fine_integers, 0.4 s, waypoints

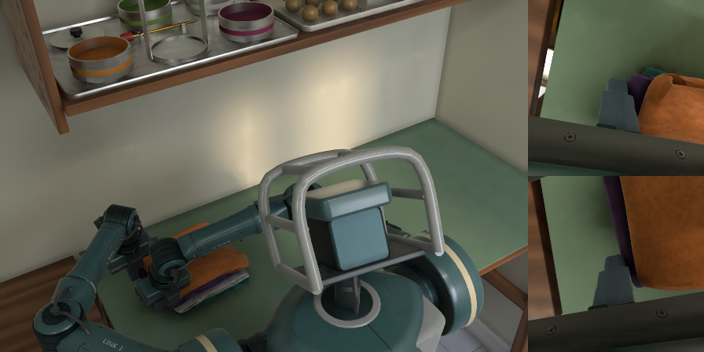R 469 183 58, 32 9 -94, 15 -99 -5, 0. L 591 204 58, 19 -2 -98, 13 -99 5, 0. Base. Camera -450 388 1075, 71 -38 -59, -50 -87 -4
46906,18274,5782,-30189,-2076,-5071,0,59125,20373,5840,30853,2048,2911,0,0,0,0

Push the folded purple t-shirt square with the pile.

47115,17270,5770,-30587,-2215,-5168,0,59257,19373,5834,30607,2069,2905,0,6,-16,0
